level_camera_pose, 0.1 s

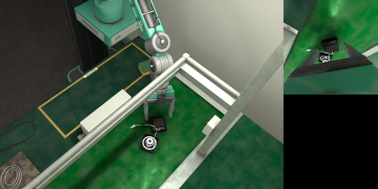R 126 954 489, 5 94 -35, 99 0 15, 97. Camera 1767, 5 85 53, 100 -6 0
R532739372505594465599500515097

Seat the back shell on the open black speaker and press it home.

R532739372505594466599500516097
